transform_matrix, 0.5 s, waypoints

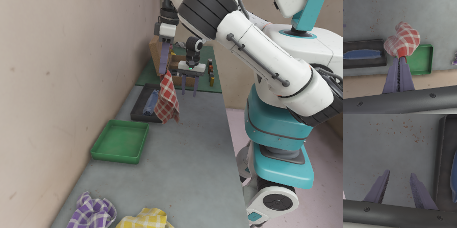R 407 -220 113, 0 0 -100, 100 -1 0, 50. L 476 31 335, 12 2 -99, -24 97 -1, 2. Base. Camera 260 681 624, 21 -78 -58, -96 -28 4
right matrix: 0.009 1.000 -0.001 0.407 1.000 -0.009 0.001 -0.220 0.001 -0.001 -1.000 0.113; gripper: 0.050
left matrix: -0.963 -0.243 0.118 0.476 -0.242 0.970 0.022 0.031 -0.120 -0.007 -0.993 0.335; gripper: 0.002
base: 0.000 0.000 0.000

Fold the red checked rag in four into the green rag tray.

left matrix: -0.983 -0.178 0.048 0.447 -0.177 0.984 0.008 0.011 -0.048 0.000 -0.999 0.323; gripper: 0.005
base: 0.000 0.000 -0.001
